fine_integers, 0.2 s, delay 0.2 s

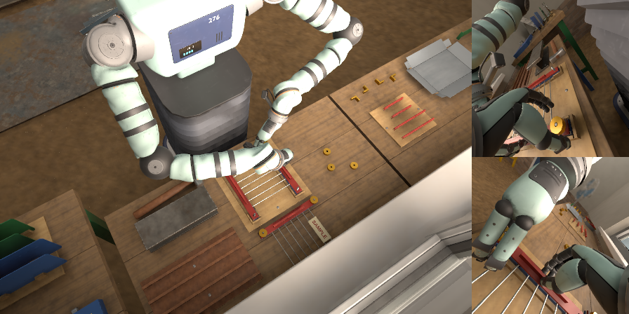R 417 91 32, -1 0 -100, 0 100 0, 1, tips 12 33 104, 20 46 105, 5 47 105. L 321 82 36, 0 0 -100, -42 91 0, 56, tips 13 -5 104, 20 -73 106, 5 -73 105. Base. Camera 709 -263 1001, -37 22 -90, 52 85 0
41685,9074,3153,-35,-31358,39,70,1203,3314,10421,2038,4636,10511,507,4652,10463,32121,8172,3617,6766,-30663,18,5588,1267,-495,10444,1952,-7345,10562,542,-7342,10536,0,0,0

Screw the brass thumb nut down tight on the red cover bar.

41741,9038,2882,-25,-31362,58,0,1238,5094,9643,1856,3807,10145,455,3839,10057,34461,7118,3618,8483,-30223,18,5622,1272,-476,10442,1948,-7368,10561,538,-7364,10538,1,5,3
